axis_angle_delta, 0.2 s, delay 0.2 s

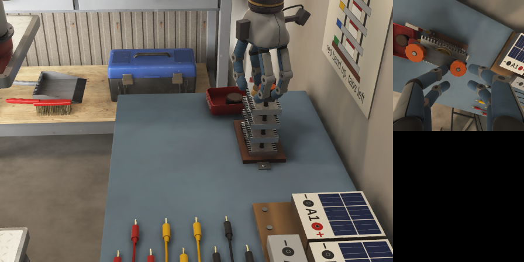R 812 -237 1001, 1 -1 -100, 40 -92 1, 37, tips 18 -27 147, 18 27 147, -18 26 147, -18 -26 146. Camera 630 -1082 1455, 7 84 -54, 100 -7 1

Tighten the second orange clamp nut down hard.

position: 1.2 -1.1 0.0; rotation: 0.00 0.01 1.00 54.7; gripper: 3.7; thumb: 0.0 0.0 0.0; index: 0.0 0.1 -0.1; middle: 0.0 0.0 0.0; ring: 0.0 0.0 0.0
